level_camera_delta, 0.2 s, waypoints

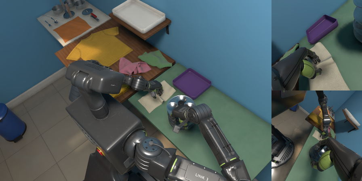R 35 959 546, 0 100 -1, -56 1 83, 41, tips 15 19 124, 24 75 125, 6 74 126, -10 40 66, -21 39 60. L -72 1167 886, 1 100 0, -77 0 -64, 21, tips 15 -27 124, 24 -61 126, 6 -63 125, -10 -40 66, -22 -39 60. Base. Camera 1182, -14 77 62, 98 18 0

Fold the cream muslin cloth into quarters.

R500500500500500500499t500500500i499500499m500500500r500500500l500500500 L498504499500500501490t500495500i500507500m500505500r500500500l500500500 B500500500
